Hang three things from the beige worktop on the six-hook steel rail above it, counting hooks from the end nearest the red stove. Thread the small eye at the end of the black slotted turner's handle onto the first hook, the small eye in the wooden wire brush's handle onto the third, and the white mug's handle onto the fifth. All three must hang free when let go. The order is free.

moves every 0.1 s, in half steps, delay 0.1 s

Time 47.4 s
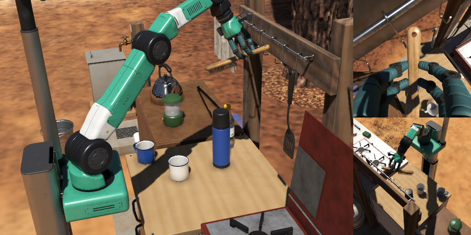C527 R554636637551586502474517405015t519488646i518518646m482516646r482487646e470612591

R495500511500498500500
R497500509
R495500511
R496502512
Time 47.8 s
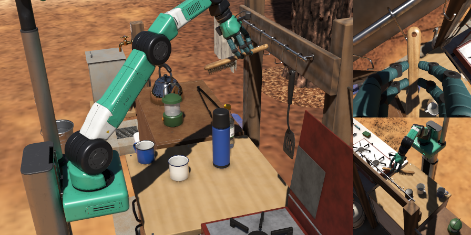C527 R554636639552586502475517405015t519488646i518518646m482516646r482487646e470613592

R496502512
R495502511
R496502508
R499508506
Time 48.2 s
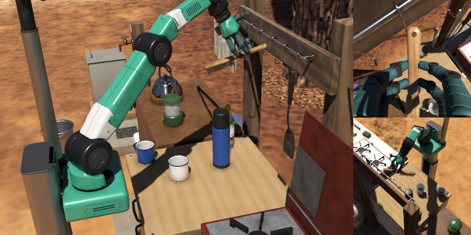C527 R553636642552586502475517405015t519488646i518518646m482516646r482487646e470615594

R499512503503500501500
R501512502
R499510498
R500510500
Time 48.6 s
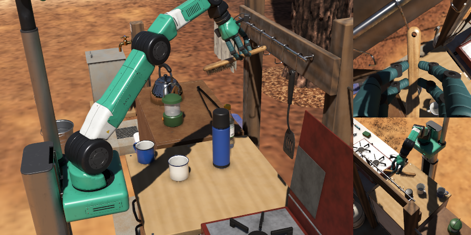C527 R553639643552586503475518405015t519488646i518518646m482516646r482487646e469613593

R500512500
R503512501
R502510499
R500508500
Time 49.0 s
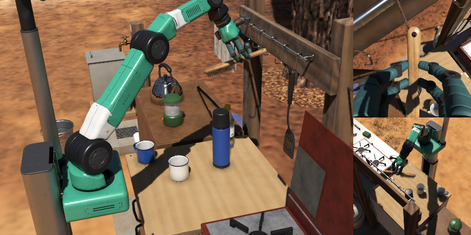C527 R553641643552586503475518405015t519488646i518518646m482516646r482487646e468612592

R500506500i500464480
hold
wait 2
R500502500
R501506502499500498500
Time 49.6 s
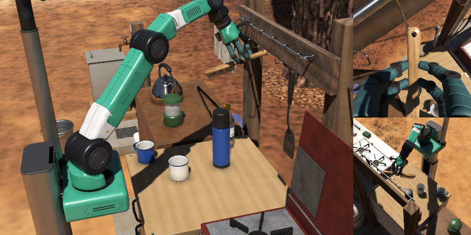C527 R553642643552586503475518405015t519488646i518518646m482516646r482487646e468612592

R503510501499500491500
R504512499502500484500
R503514498503500476500
R504516499504500471500
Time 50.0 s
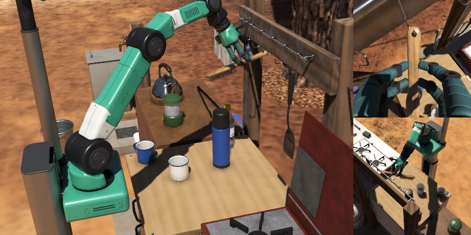C527 R554644643557582503476520405015t519488646i518518646m482516646r482487646e465608590

R507518503504500471500
R508518502503500472500
R510516500503500472500m500468483r500529485
R508516502504500471500
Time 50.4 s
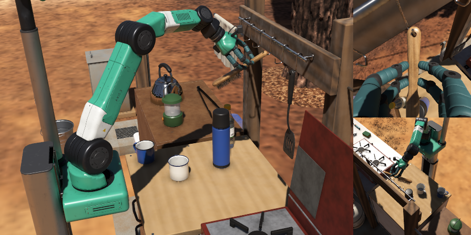C527 R556648643573568504481527406015t519488646i518518646m482516646r482487646e458602586

R508516502504500471500
R510516500501500470500
R513516498499496470500
R513516494495492472500
